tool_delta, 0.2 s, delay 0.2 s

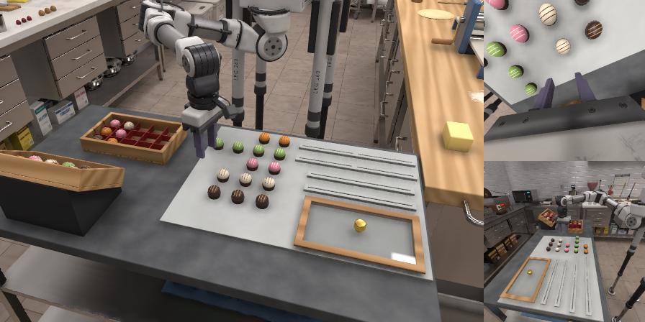R -87 521 772, -1 100 2, -49 1 -87, 41. Base. Camera 603, 0 59 81, 100 0 0

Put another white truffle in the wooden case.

R551509519499501474500 B500500500
